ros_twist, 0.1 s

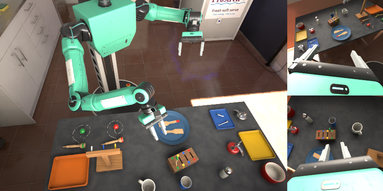R 797 -228 217, 58 -3 -81, -10 -99 -4, 36. L 563 226 289, 53 -60 -60, -83 -50 -24, 110. Camera 992 -497 896, -47 41 -78, 64 76 1

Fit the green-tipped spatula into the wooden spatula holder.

right_twist: {linear: {x: 0.155, y: 0.110, z: -0.099}, angular: {x: -0.08, y: 0.18, z: -0.50}}
right_gripper: {position: 0.036}
left_twist: {linear: {x: 0.000, y: 0.000, z: 0.000}, angular: {x: 0.00, y: 0.00, z: 0.00}}
left_gripper: {position: 0.110}
